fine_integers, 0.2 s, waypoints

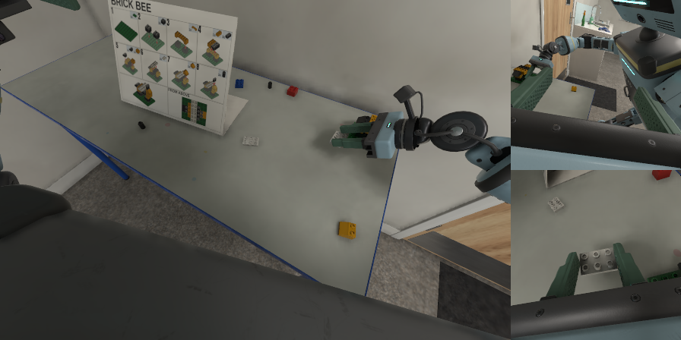R 598 -110 80, 29 78 -56, 94 -34 0, 47. L 377 323 370, -13 -99 -7, -99 13 0, 110. Base. Camera 210 18 451, 52 14 -84, 26 -97 0
59754,-11023,8045,-19528,-13651,-10395,4653,37686,32346,36998,11550,-13239,10819,11000,0,0,0

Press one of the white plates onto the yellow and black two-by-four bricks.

61377,-15044,9394,-19323,-13845,-10304,3656,37665,32314,37002,11550,-13241,10816,11000,4,20,3
